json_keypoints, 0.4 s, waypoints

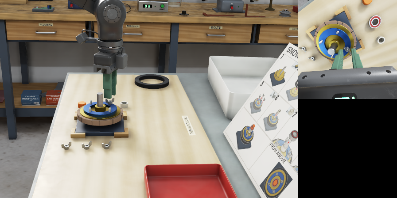R 556 27 102, 0 0 -100, 37 93 0, 20. Base. Camera 581 -1016 500, 7 93 -37, 100 -7 4
{"arm": {"points": [555.7, 27.4, 222.2, 548.3, 8.4, 102.2, 563.1, 45.7, 102.1]}, "base": [0.0, 0.0, 0.000]}

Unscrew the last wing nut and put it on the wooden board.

{"arm": {"points": [555.8, 27.3, 221.7, 536.6, 20.2, 101.8, 574.2, 34.1, 101.6]}, "base": [0.0, 0.2, 0.000]}
